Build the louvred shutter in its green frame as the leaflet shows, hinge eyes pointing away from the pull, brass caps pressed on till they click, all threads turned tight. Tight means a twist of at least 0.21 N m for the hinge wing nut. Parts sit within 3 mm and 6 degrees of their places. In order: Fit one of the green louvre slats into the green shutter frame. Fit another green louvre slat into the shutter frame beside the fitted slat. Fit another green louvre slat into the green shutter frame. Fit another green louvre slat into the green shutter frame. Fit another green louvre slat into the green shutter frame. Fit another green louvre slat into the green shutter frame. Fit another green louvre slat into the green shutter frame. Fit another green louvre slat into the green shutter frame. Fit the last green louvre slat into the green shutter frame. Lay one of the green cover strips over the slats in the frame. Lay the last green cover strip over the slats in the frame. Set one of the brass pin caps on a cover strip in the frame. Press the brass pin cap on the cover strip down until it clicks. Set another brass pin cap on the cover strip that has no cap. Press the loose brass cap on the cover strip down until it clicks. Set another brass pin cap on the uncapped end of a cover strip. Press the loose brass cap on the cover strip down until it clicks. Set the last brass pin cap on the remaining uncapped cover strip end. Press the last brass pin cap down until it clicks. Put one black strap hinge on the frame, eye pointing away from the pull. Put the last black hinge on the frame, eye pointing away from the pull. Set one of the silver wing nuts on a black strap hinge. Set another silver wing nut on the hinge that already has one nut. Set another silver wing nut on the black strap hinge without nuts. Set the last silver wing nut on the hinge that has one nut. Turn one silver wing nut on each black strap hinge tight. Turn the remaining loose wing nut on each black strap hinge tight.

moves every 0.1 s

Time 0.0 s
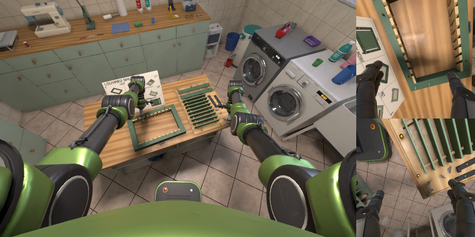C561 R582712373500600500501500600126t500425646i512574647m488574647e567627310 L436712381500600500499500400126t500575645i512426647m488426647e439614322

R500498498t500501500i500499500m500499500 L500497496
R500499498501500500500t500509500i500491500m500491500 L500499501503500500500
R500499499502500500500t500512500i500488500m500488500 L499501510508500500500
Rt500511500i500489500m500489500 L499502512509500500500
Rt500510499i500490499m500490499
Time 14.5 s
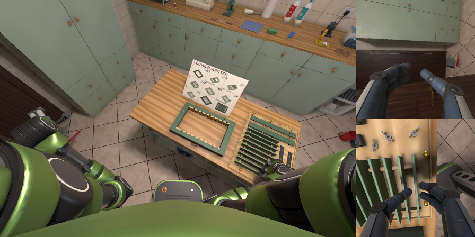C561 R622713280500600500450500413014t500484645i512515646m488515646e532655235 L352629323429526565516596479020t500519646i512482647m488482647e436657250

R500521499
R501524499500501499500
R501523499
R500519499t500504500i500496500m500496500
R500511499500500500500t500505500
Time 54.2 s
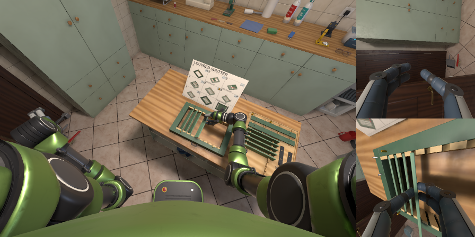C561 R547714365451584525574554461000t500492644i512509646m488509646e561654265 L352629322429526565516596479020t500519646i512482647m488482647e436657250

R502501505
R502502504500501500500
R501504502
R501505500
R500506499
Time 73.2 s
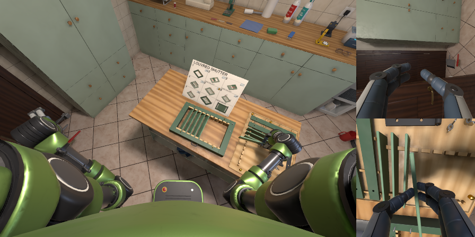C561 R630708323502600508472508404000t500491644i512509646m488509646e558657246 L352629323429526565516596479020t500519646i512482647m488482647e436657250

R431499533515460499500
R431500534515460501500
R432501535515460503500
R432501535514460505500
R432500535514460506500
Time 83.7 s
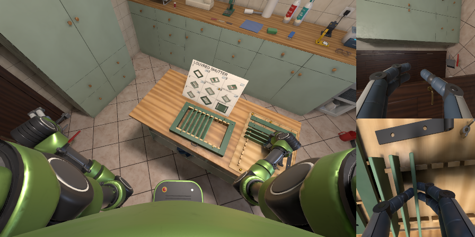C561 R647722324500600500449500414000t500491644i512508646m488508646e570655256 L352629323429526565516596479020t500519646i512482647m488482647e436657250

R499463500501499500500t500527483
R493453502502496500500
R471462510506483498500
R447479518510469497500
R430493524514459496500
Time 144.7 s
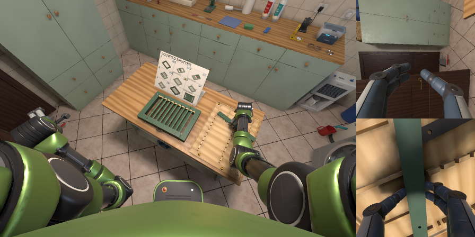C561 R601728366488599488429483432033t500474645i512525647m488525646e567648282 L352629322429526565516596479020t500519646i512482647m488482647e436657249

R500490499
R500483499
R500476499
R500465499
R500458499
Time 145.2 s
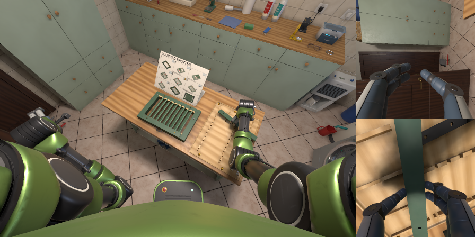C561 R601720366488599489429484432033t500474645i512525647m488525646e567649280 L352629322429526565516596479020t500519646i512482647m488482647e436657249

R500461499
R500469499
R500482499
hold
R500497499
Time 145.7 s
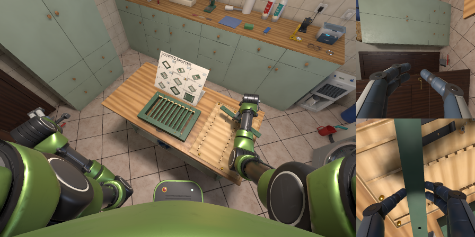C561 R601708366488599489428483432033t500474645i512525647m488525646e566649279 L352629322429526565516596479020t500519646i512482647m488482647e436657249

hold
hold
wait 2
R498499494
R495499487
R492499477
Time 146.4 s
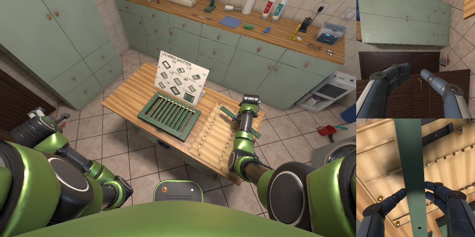C561 R600708364488599489429483432033t500474645i512525647m488525646e566650277 L352629322429526565516596479020t500519646i512482647m488482647e436657249

R490500471
R490499473
R492499478
R495499487
hold
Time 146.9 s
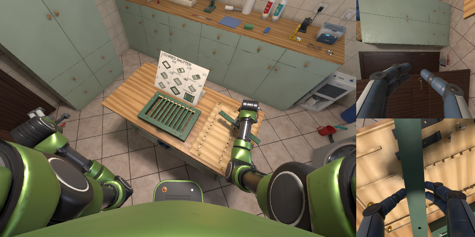C561 R596708355488599489429484432033t500474645i512525647m488525646e562654268 L352629323429526565516596479020t500519646i512482647m488482647e436657250

hold
hold
hold
B500501500
B504506504
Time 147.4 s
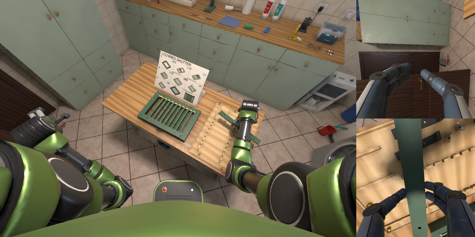C561 R596708355488599489429483432033t500474645i512525647m488525646e562654268 L352629322429526565516596479020t500519646i512482647m488482647e436657250

B512516510
B520528516
B526539521
B531546525
B534550527
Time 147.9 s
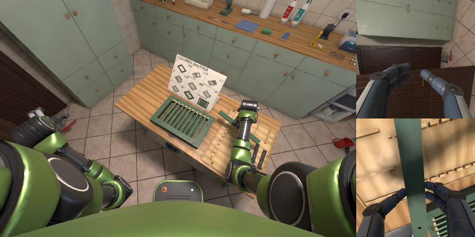C561 R595708355488599489429483432033t500474645i512525647m488525646e565654265 L351629323429526565516596479020t500519646i512482647m488482647e438657248

B534550528
B531546526
B527539523
B521531518
B514521512
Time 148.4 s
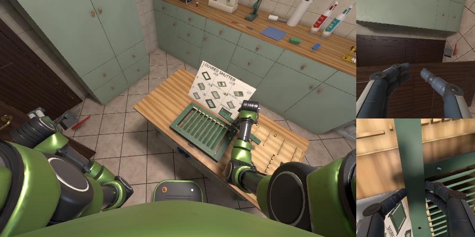C561 R597708354488599488428484432033t500474645i512525647m488525646e564654266 L353629322429526565517596479020t500519646i512482647m488482647e438657248

B506509505
hold
hold
hold
hold
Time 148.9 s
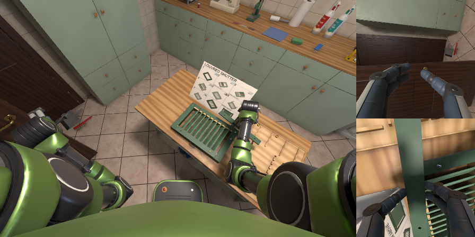C561 R596708355488599489429483432033t500474645i512525647m488525646e561654268 L352628323429526565516597479020t500519646i512482647m488482647e435657250

hold
hold
hold
hold
hold
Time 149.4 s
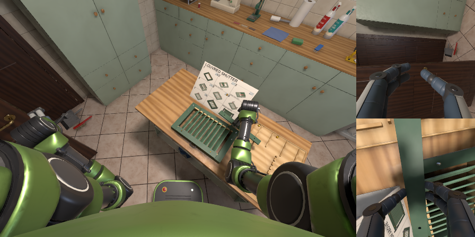C561 R597708355488599488429483432033t500474645i512525647m488525646e563654267 L352629322429526565516596479020t500519646i512482647m488482647e437657249

hold
hold
hold
R491500504501499499500
R480500509501498498500
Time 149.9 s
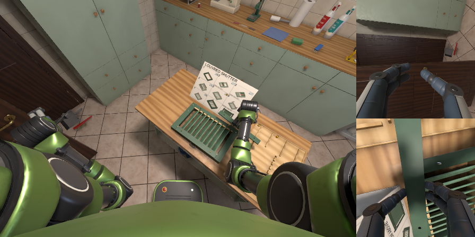C561 R595708356489599489429484432033t500474645i512525647m488525646e562654268 L352629322429526565516596479020t500519646i512482647m488482647e436657249

R463502517502497497500
R449502524503496496500
R435503530505494495500
R428504534505493494500
R429505534506493494500
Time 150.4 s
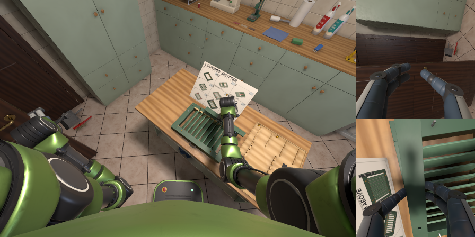C561 R570710368497600493434493426033t500475645i512525647m488525646e556653271 L352629322429526565516596479020t500519646i512482647m488482647e436657250

R437507530505495495500i500490497
R457513520504496497500
R477518510
R492515503
R499508500
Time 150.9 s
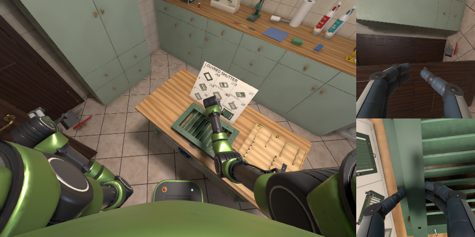C561 R556716375501600498437499422033t500474645i512525647m488525646e551651276 L352629322429526565516596479020t500519646i512482647m488482647e437657249

hold
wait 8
R501499499
hold
hold
R506500505
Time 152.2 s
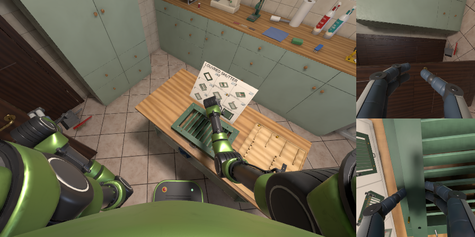C561 R556716375500600498437499422033t500474645i512525647m488525646e551651276 L352629322429526565516596479020t500519646i512482647m488482647e436657249

R510501510
R513501514
R513501514
R509500510
R505500504
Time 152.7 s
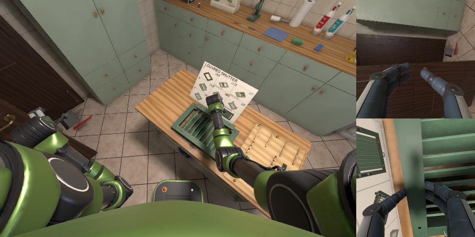C561 R560717380500600498437498423033t500474645i512525647m488525646e552649282 L352629322429526565516596479020t500519646i512482647m488482647e436657249

R502499500501500500500
hold
hold
hold
R500502499
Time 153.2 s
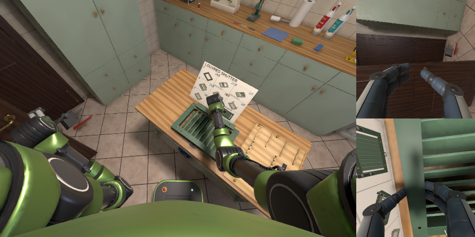C561 R561717380500600498437499423033t500474645i512525647m488525646e552649282 L352629322429526565516596479020t500519646i512482647m488482647e436657249

R500504499
R500506499
R500506499
R501506499
R501506499
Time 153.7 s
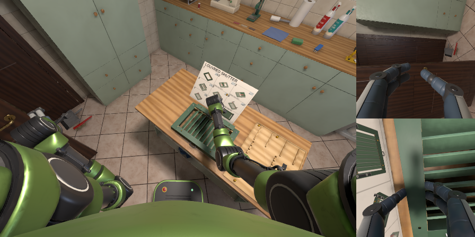C561 R561719380500600498437499422033t500474645i512525647m488525646e552648282 L352629322429526565516596479020t500519646i512482647m488482647e436657249

R501506499
R500506499
R500504499
R500499499
hold
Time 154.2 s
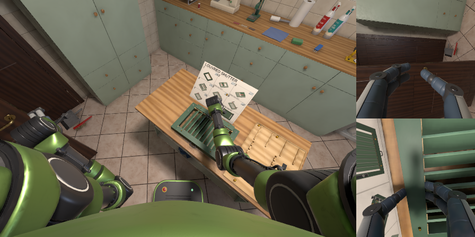C561 R561721381500600498437499422033t500474645i512524646m488525646e552648283 L352629322429526565516596479020t500519646i512482647m488482647e437657250

hold
hold
hold
hold
Rt500510498i500491498
Rt500504499i500496499m500496499
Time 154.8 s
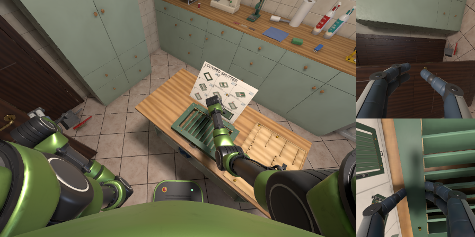C561 R561721380500600498437499423033t500474645i512524646m488525646e552648283 L352629322429526565516596479020t500519646i512482647m488482647e436657249

Rt500499500i500501500m500501500
Rt500498500i500502500m500502500
Rt500498500i500503500m500503500
Rt500497500i500504500m500504500
hold
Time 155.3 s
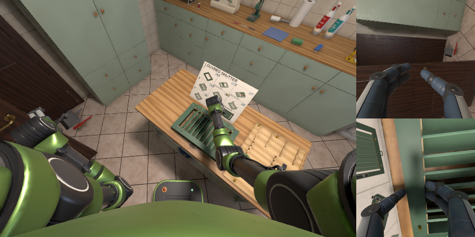C561 R561721380500600498437499423039t500471645i512527647m488528646e552648283 L352629322429526565516596479020t500519646i512482647m488482647e436657249

Rt500498500i500503500
hold
R501493499t500499500m500501500
R501484499t500501500i500498500m500498500
R512478493500504501500t500510500i500489500m500490500
R527478486501510503500t500502500i500498500m500498500
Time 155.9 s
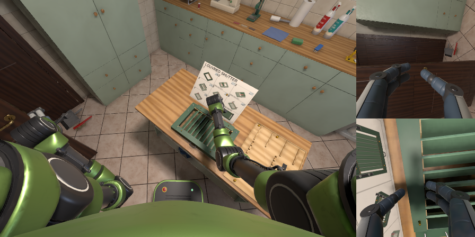C561 R562717380500600498436499423039t500471645i512528647m488528647e553649281 L352629322429526565516596479020t500519646i512482647m488482647e436657249

R546484476502517505500t500501500i500499500m500499500
R562492469503523507500t500505500i500494500m500495500
R573497465504526508500t500505500i500494500m500495500
R577500464505528508500t500505500m500495500
R578500465505528507500t500501500m500499500
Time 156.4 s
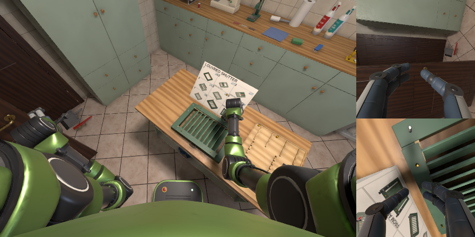C561 R587713368490599505415494448026t500478645i512520647m488521647e560653272 L352629322429526565516596479020t500519646i512482647m488482647e436657249

R578500467506529506500t500505499i500496499m500496499
R579499468506529506500t500501500i500499500m500499500
R579499469507529505500t500505499i500496499m500496499
R579499471507528504500t500499500i500499500m500500501
R579500472507528504500t500504499i500496499m500497499
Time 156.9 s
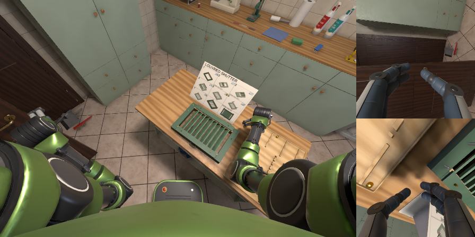C561 R622713355486597520401488488019t500482645i512517646m488518646e568653267 L352629322429526565516596479020t500519646i512482647m488482647e436657250

R580500474508528503500t500499500i500501500m500500501
R580500476508528502500
R581499477509529501500t500498501
R580499479509529501500t500499501
R575502481508527500500
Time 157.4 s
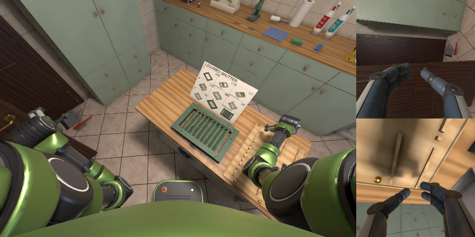C561 R657713346494593537406482528020t500481645i512518646m488518647e582649270 L352629322429526565516596479020t500519646i512482647m488482647e436657250

R567506485507523500500
R547512489505517499500
R526518494
R509516497501504499500
R501509499
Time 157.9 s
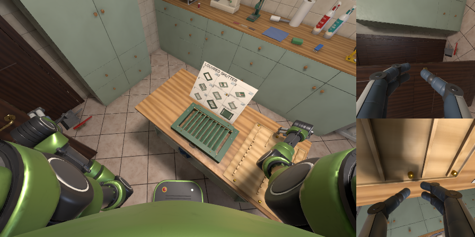C561 R676719342503590544414480548020t500481646i512518646m488518647e594642274 L352629322429526565516596479020t500519646i512482647m488482647e436657250

hold
hold
hold
hold
hold
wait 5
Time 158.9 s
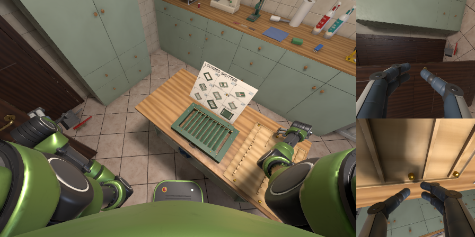C561 R676720342504590544415480548020t500481646i512518646m488518647e594642274 L352629322429526565516596479020t500519646i512482647m488482647e436657250

R499499499
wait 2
R499504499
R499510498
R499515498
R499517498
R500516499
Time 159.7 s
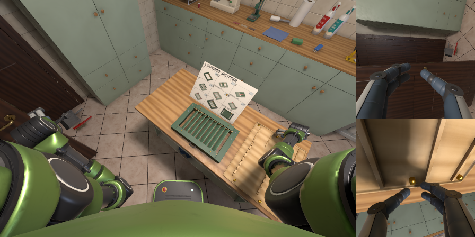C561 R676724342504590544415480548020t500481646i512518646m488518647e595641275 L352629322429526565516596479020t500519646i512482647m488482647e436657250

R499515499
R500509499
hold
hold
Rt500503500i500497500m500495499
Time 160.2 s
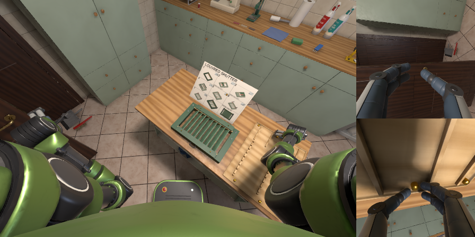C561 R677728342504590544414480548019t500482645i512518646m488518647e598639277 L352629323429526565516596479020t500519646i512482647m488482647e436657250

Rt500504500i500496500m500494499
Rt500504500
Rt500504500i500496500m500495500
Rt500504500i500496500m500496500
Rt500499500i500501500m500496500
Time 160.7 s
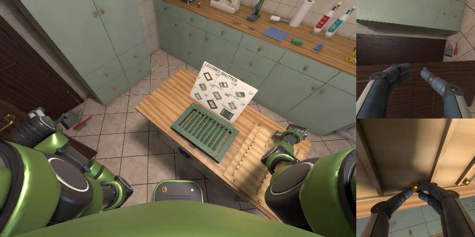C561 R676728342504590544414480548009t500487645i512514647m488511646e597639277 L352629323429526565516596479020t500519646i512482647m488482647e436657250

R498500499i500501500m500495500
hold
Rm500495500
Rt500501500i500498500m500499500
Rt500505498i500495498m500498498
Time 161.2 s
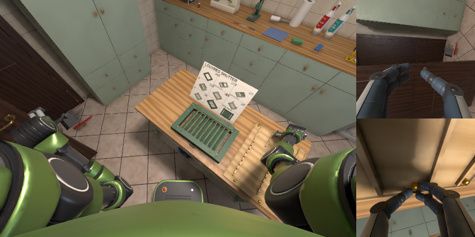C561 R676728342504590544414480548008t500486645i512515647m488506647e597639277 L352629323429526565516596479020t500519646i512482647m488482647e436657250

Rt500509497i500492497m500496497
R499498499m500495497
R500490499t500504499i500495499m500499500
R499479499t500501500i500496499m500502501
R499461499
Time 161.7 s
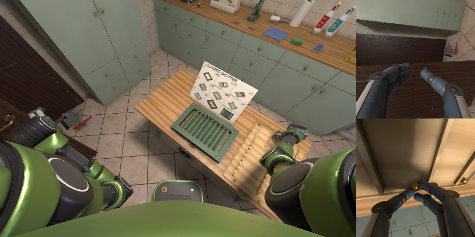C561 R676727342504590544415480548003t500489644i512515647m488503644e596640276 L352629322429526565516596479020t500519646i512482647m488482647e436657249

R493449500500499500500
R471455501500495500500
R446471502500490500500t500503499i500494498m500499500
R426487502500487501500t500504499
R419494503500485501500t500505498i500493497m500498499
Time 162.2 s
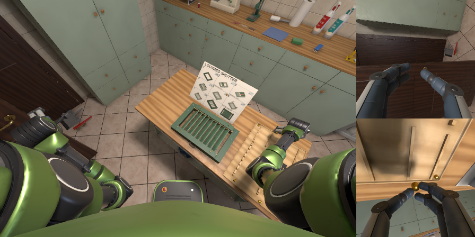C561 R665711342501590544411480542004t500488645i512514647m488504645e581649268 L352629322429526565516596479020t500519646i512482647m488482647e436657250

R416498503501485501500m500498499
R416500503501485500500t500506497i500492497m500497499
R417500503500485500500i500491497
R417500503500485501500
R418500503500484501500
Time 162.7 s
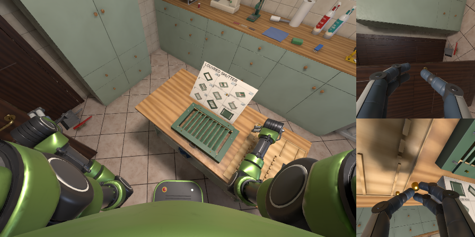C561 R625710344491590542404481520001t500489644i512514647m488501644e562656254 L352629323429526565516596479020t500519646i512482647m488482647e436657250

R417500503501484501500
R417500503501485501500
R417500503500485501500
R418500503500485501500
R418500504500485501500
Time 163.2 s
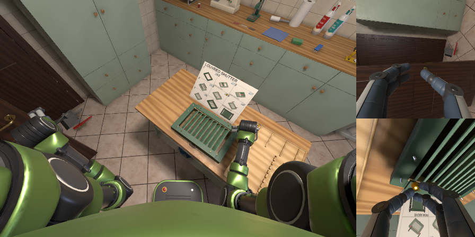C561 R593710345482590540402481500001t500489644i512514647m488501644e553657242 L352629323429526565516596479020t500519646i512482647m488482647e436657250

R418500504501485501500
R418500504500485501500
R418500504500485501500
R417500504500484501500
R417500504500484501500
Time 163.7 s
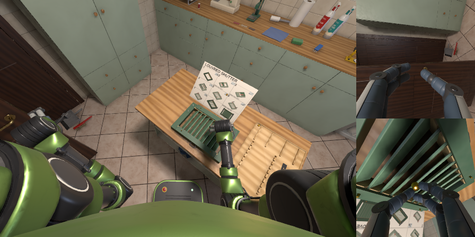C561 R553710347473590534405481476001t500489644i512514647m488501644e554657238 L352629323429526565516596479020t500519646i512482647m488482647e436657250

R417500504500485501500
R417500504500485501500
R418500504500485501500
R423500504500486501500
R432500504500488501500
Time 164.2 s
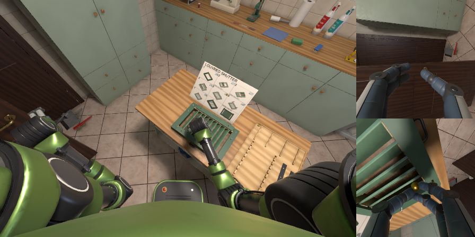C561 R520710348467590528412481457001t500489644i512514647m488501644e553657245 L352629323429526565516596479020t500519646i512482647m488482647e436657250

R450503503500491501500
R469506502500494501500
R486506500
Rt500502500i500492497m500502501
Rt500499501i500494498m500503501
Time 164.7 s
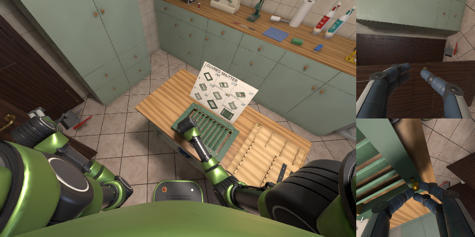C561 R503712349463590524417480448001t500489644i512514647m488501644e550657250 L352629323429526565516596479020t500519646i512482647m488482647e437657250

hold
Rt500501500i500495498
Rt500503499
hold
hold
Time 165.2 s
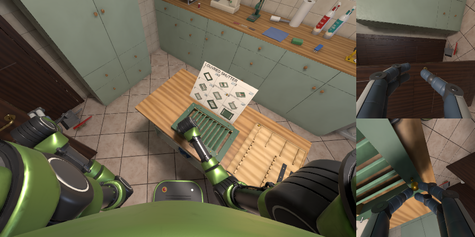C561 R503712349463590524417480448004t500487645i512513646m488504645e550657250 L352629323429526565516596479020t500519646i512482647m488482647e437657250

hold
hold
R501500499
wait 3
R501499499
hold
hold
R501500499
R502502500
R502504500i500497499
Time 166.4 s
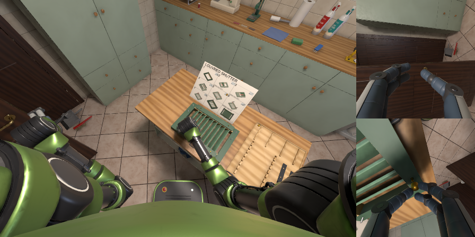C561 R503713349463590524417480448004t500487645i512513646m488504645e550657250 L352629323429526565516596479020t500519646i512482647m488482647e437657250

R502505500
R501506500
R501506499
R501506499
R501506499
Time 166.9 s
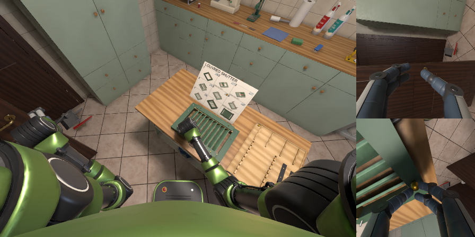C561 R504715349463590524417480448004t500487645i512514646m488504645e550657250 L352629323429526565516596479020t500519646i512482647m488482647e437657250

R501506499
R500504499
hold
hold
hold
Ri500497499
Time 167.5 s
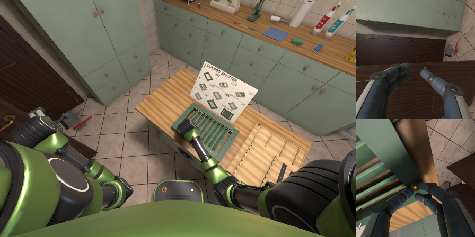C561 R504717349463590524417480448004t500487645i512514646m488504645e550657251 L352629323429526565516596479020t500519646i512482647m488482647e437657250

Rt500501500i500499500
Rt500499500i500501500m500501500
Rt500497500i500502500m500503500
Rt500496500i500504500m500504500
Rt500495500i500505500m500506500
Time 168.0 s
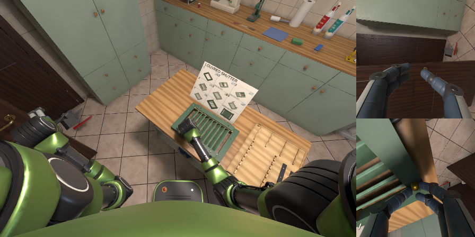C561 R504717349463590524417480448010t500484645i512517647m488507645e550657251 L352629323429526565516596479020t500519646i512482647m488482647e437657250

Ri500503500m500510501
Ri500501500m500510501
R501498499i500499500
R501491499m500504501
R500485499499499498500
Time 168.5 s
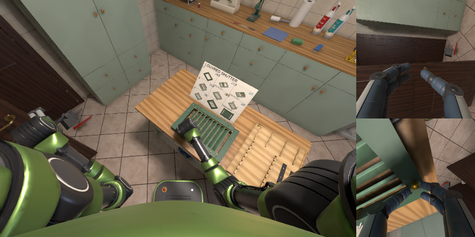C561 R504716349463590524417480448019t500481645i512518647m488517646e550657250 L352629323429526565516596479020t500519646i512482647m488482647e437657250

R497485497495499492500
R494489496491498486500
R492495494488498481500
R491498494487498480500
R491499494487498480500
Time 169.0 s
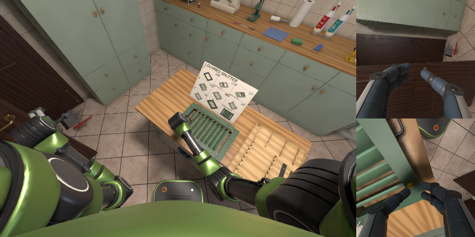C561 R502713348482598511415490448019t500481645i512518647m488518646e543655259 L352629323429526565516596479020t500519646i512482647m488482647e436657250

R492500494489498482500
R495504495492498487500
R498507497495499493500
R501506498498500497500
R501503499
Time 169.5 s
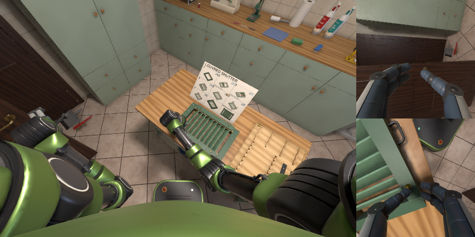C561 R500714346500600500415500447019t500482645i512518647m488518646e536652267 L352629322429526565516596479020t500519646i512482647m488482647e437657250

hold
Rt500499501
hold
R501502499
R501505498t500498501
R501508498
R500511498
